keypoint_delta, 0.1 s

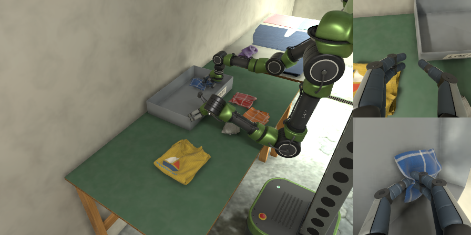R 156 978 1576, -53 76 39, -56 -65 51, 0, tips 0 -8 145, 12 5 147, -12 5 146. L 54 852 1083, -57 71 42, 67 10 74, 25, tips 0 21 146, 12 -20 147, -12 -21 147. Base. Camera 1004, -3 62 78, 100 4 0

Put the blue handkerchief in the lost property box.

R499498501t500507496i500495496m500496497 L500500500t500500500i500500500m500500500 B500500500
